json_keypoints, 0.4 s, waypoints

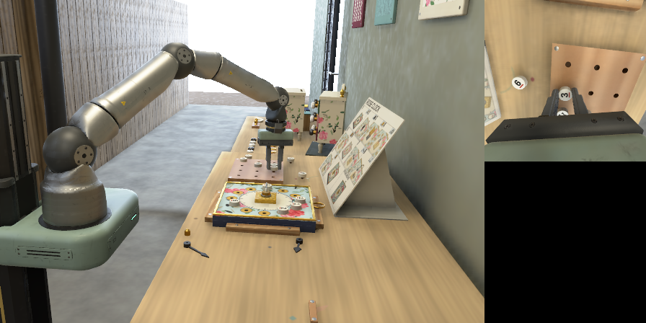R 505 468 38, 0 0 -100, -98 -19 0, 25. Base. Camera 519 -937 453, -8 96 -28, 100 9 3
{"arm": {"points": [504.7, 468.2, 158.5, 526.8, 472.1, 38.5, 482.5, 463.3, 38.5]}, "base": [0.0, 0.0, 0.000]}

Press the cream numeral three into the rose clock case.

{"arm": {"points": [503.5, 419.9, 221.5, 513.8, 421.5, 101.5, 493.7, 417.7, 101.5]}, "base": [0.0, -0.2, 0.000]}
